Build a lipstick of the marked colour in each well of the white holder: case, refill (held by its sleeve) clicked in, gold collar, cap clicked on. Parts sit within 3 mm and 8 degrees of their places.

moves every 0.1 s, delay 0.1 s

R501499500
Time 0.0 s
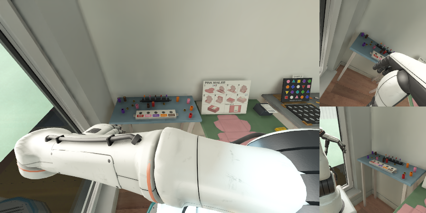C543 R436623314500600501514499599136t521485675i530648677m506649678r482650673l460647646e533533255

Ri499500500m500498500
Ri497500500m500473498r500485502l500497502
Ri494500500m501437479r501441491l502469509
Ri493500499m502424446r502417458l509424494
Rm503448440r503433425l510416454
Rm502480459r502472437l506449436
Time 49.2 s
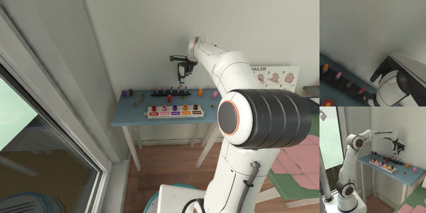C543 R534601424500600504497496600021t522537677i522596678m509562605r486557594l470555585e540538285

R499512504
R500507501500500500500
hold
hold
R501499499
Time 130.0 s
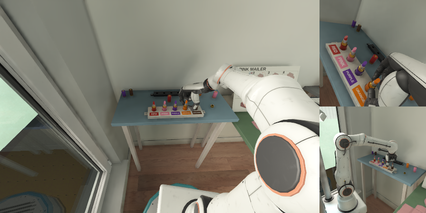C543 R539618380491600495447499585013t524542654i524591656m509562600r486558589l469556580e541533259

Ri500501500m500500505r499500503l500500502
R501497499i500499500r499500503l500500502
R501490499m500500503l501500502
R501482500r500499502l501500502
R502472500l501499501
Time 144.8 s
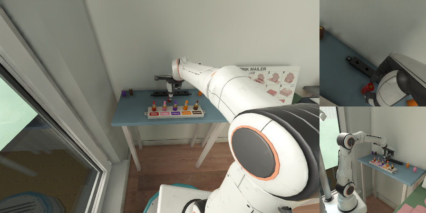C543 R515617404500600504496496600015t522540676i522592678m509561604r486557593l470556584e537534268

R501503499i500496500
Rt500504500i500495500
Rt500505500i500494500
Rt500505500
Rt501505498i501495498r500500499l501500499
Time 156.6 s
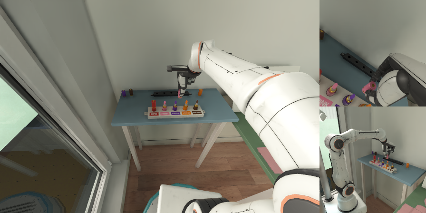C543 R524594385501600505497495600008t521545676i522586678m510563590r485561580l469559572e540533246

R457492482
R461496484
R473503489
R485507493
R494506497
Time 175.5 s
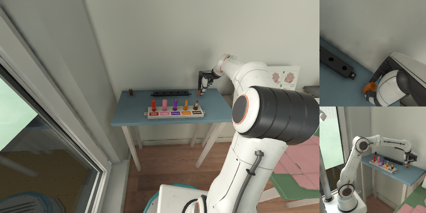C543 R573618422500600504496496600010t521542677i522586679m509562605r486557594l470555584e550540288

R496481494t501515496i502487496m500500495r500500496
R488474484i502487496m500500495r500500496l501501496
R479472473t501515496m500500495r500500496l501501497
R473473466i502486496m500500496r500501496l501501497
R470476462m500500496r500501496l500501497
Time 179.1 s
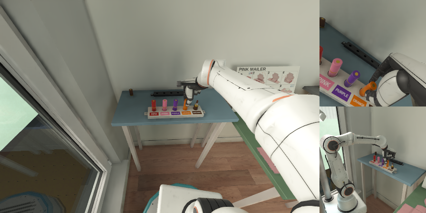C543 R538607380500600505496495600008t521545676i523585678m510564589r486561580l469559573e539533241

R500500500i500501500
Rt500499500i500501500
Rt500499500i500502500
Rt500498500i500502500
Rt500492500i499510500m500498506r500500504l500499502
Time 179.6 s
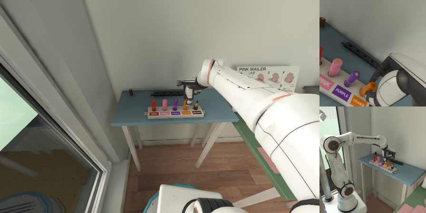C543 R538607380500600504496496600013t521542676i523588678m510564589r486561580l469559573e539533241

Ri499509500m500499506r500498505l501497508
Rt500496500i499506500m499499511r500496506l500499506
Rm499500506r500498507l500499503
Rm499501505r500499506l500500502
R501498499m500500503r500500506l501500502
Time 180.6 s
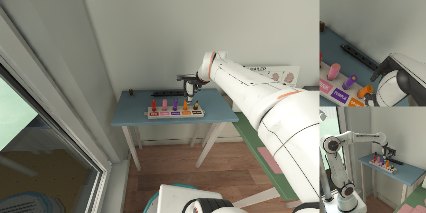C543 R536598380499600505498495600023t521535676i522597678m509562604r486557593l469557583e539533241

R466491515500506502500
R458499519500507502500l501499501
R456502520501508503500
R455505520501508503500
R454506521501507503500
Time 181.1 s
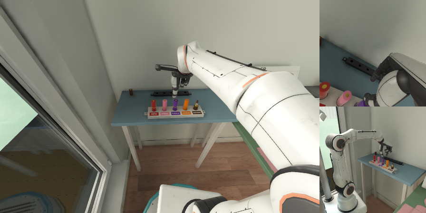C543 R514597391496600505512495599023t521535676i522597678m509562605r486557594l470555585e540532252

R455507521501507503500
R455506520501508504500
R455506520501508504500
R456506520501507503500
R455506520501507503500
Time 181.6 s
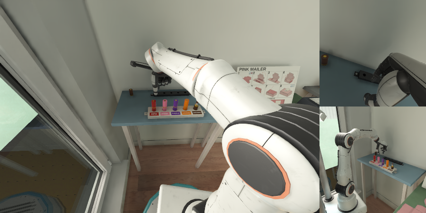C543 R489601403492599507527496596023t521535676i522597678m509562605r486557594l470555585e532534270

R455506520502508503500
R456506520502508503500
R456506520501507503500
R456506520501507504500
R455506520501507503500
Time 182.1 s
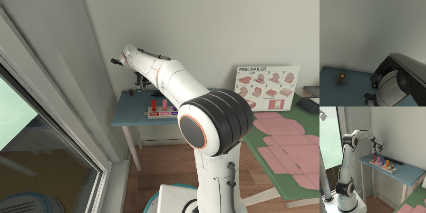C543 R465605414488599510541496591023t521535676i522597678m509562605r486557594l470555585e518542287

R458506519501506502500
R462506517501504502500
R474505512
R484504507
R493502503
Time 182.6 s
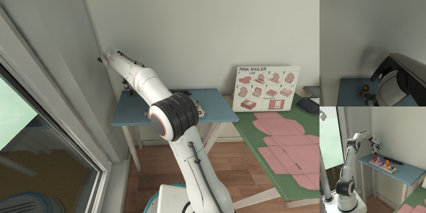C543 R447609423487599511547496588023t521535676i522597678m509562605r486557594l470555585e505554300

hold
hold
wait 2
R501499499
hold
R502499499
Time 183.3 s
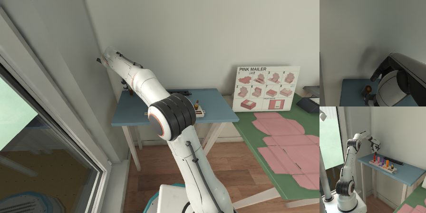C543 R446609423487598511547496588023t521535676i522597678m509562605r486557594l470555585e505554300

hold
hold
hold
R501504500
R502510500
R502515500
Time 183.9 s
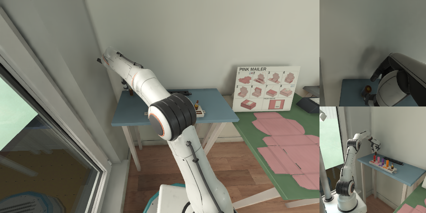C543 R447611423487598511547496588023t521535676i522597678m509562605r486557594l470555585e505554300

R501516499t500502501i499496500
R501513499t500504501i499494500
R501509498t500505500i500494500
R501503499t500506500i500493500
Rt501506500i501493500
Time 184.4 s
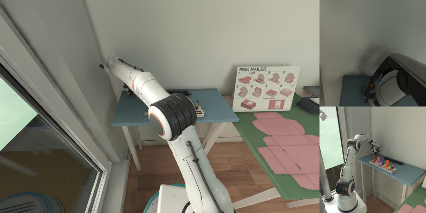C543 R447618423487598511547496588016t521540677i521592679m509562605r486557594l470555585e505554300

R501499499t500505500i501493500
Rt500501499i500497499
Rt500506498i501493498m500500499r500500499l500500499
Rt501512496i502488496m500499495r500500496l500500496
R501497499t501517495i502485495l501501496
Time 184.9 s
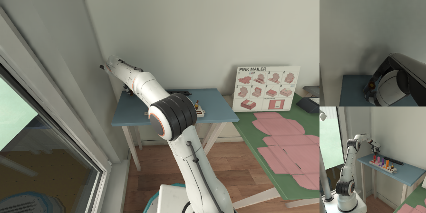C543 R447618423487598511547496588010t521543677i522586678m509562605r486557593l470555584e505554300

R503490498t501516496m500500495r500500496l501501496
R508482496m500500495r500500496l501501496
R522478491500499500500r500500496
R536478486500498500500m500500496r500501496l500501497
R545480482500497501500m500500496r500501496l500501497
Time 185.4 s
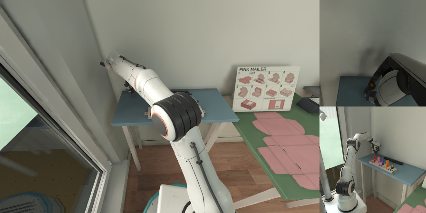C543 R451612422487598511546496589008t521544676i522585678m509562598r486557587l470557578e509551297

R548484480500497500500
R549488479500498500500m500500496r499501497l500501497
R551489479500498500500
R550489480499498499500m500501496r499502498l500501498
R550489480499498499500
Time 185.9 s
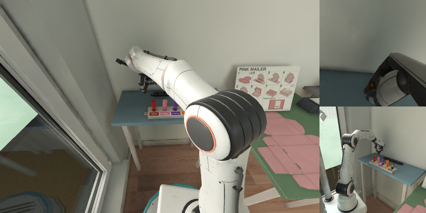C543 R479604410485598511541496591008t521544676i522585678m509562591r486558581l469559573e528536277

R550489480499498499500
R551489480500498500500m500501499r500502498
R551489480500498500500
R551489480500498499500
R550489480499498499500
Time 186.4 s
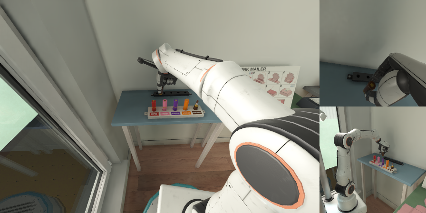C543 R504599401484598511538496593009t522544676i522585678m510564589r486561579l469559572e537533262

R550489480499498499500
R551489480500498499500
R551490480500498499500
R551490480499498499500
R550490481499498499500
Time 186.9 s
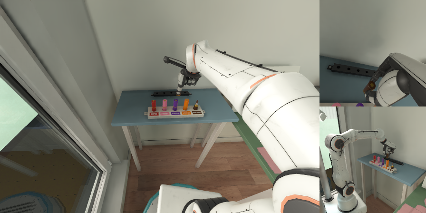C543 R533593389484598510533496594009t522544676i522585678m510564589r486561579l469559572e540533245

R548494482
R543498483500499499500
R530504488
R518508493
R508507497
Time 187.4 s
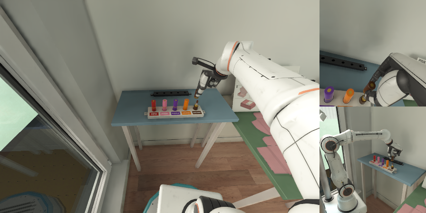C543 R553592381484598510531496595009t521544676i522585678m510564589r486561579l469559572e537533240

hold
hold
hold
hold
hold
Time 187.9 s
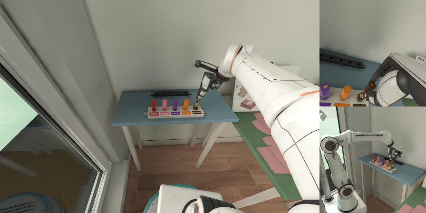C543 R555594380485598509531496595009t521544676i522585678m510564589r486561579l469559572e537533240

R500500500
hold
R500500500
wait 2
R500502499t502522493i503479492m500500501
R500506498t502525492i504477491
R500512499i504476491
R500516500
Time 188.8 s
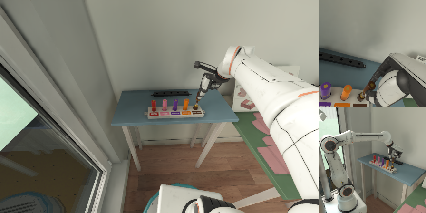C543 R555596380485598509531496595009t522544676i522585678m510564589r486561579l469559572e537533240

R500518499t503525492m500500499
R500515499
R500513499
R500510500
R501509500
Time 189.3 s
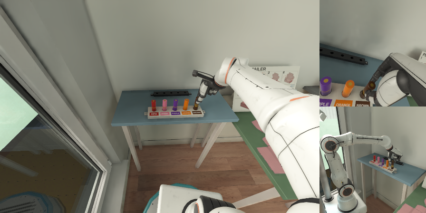C543 R555604380485598509531496595009t522544676i522585678m510564589r486561579l469559572e537533240

R501508499
R500507499
R500507499
R500507499
hold
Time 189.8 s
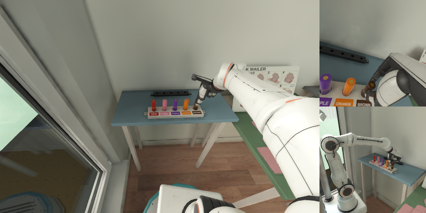C543 R555607380485598510531495595008t523545676i522585678m510564589r486561579l469559572e537533241

hold
R500507499
R500508499t501526492i505475491
R500509500
R500510500
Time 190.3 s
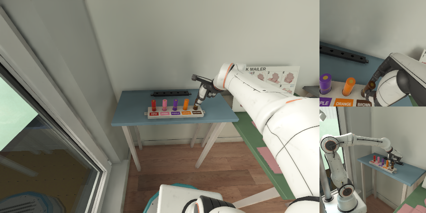C543 R555607380485598510531495595008t523545676i524585678m510564589r486561579l469559572e537533241

hold
hold
R500511499
hold
R499512500
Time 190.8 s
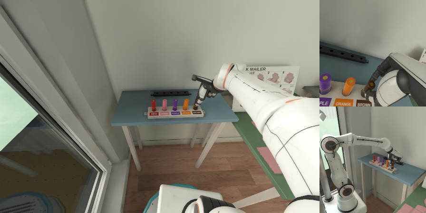C542 R555608380485598510531495595008t523545676i525585678m510564589r486561579l469559572e537533241

R499513500
hold
hold
R499506499t500513497i500487496
R499501499t501500500i500499500
R499500500t500499500i501500500
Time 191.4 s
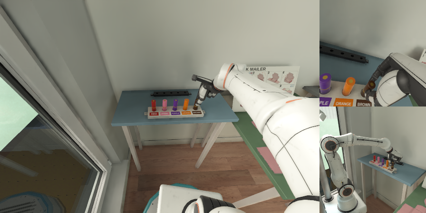C543 R555607380485598510531495595009t523544676i524586678m510564589r486561579l469559572e537533241

Rt500498500i501501500
Ri500501500
Rt500498500i500502500
Rt500492500i499510500m500498506r500498505l501498504
Rt499492500i498509499m500497510l500498505
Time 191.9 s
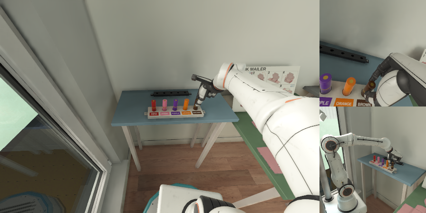C543 R555608380485598509531496595016t523539677i524591679m510563590r486560581l469558573e537533241

Rt499496500i497506499m499497511r500496506l501497505
Rt499500500m499500509r500498507l501499506
Ri499500500m499502505r500499506l501499505
R500498499m500501503r500501505l500500505
R500492499m500501503r500500503
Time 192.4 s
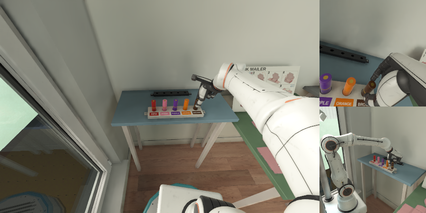C543 R555607380485598509531496595023t522536677i522598678m509562603r486557591l470555582e537533240

R501484499m500500502r500500503l501500502
R501474495l501500501
R501467490
R501468483
R501475479
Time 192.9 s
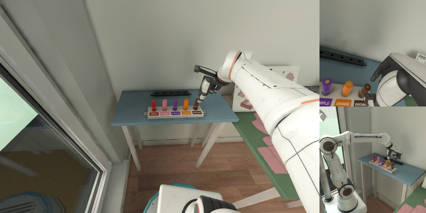C543 R555595377485598510531495595022t522536677i522597678m509562605r486557594l470555584e536534237

R501485482
R501493487
R500498494
hold
hold
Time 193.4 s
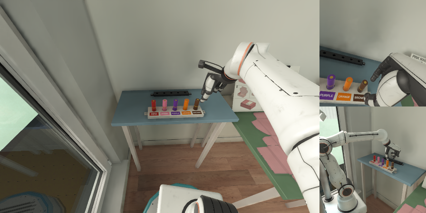C543 R555590370485598510531495595022t522536677i522597678m509562605r486557594l470555584e534535230

hold
hold
hold
hold
hold
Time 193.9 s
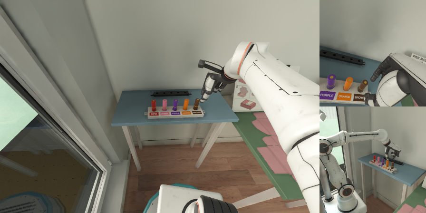C543 R555590370485598509531496595022t522536677i522597678m509562605r486557594l470555584e534535231

hold
hold
hold
hold
hold
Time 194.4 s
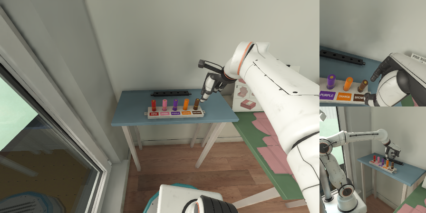C543 R555590370485598509531496595022t522536677i522597678m509562605r486557594l470555584e534535231

done
